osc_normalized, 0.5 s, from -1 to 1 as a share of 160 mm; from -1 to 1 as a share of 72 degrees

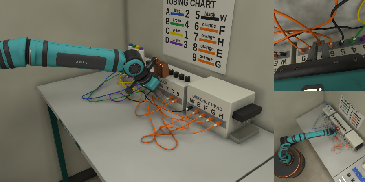R 921 -387 914, 59 -10 -80, 17 99 0, 13. Camera 196 -1045 1384, 61 68 -42, 73 -68 -3

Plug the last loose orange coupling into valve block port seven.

[0.136, -0.024, 0.003, 0.000, 0.000, 0.000, 0.99]
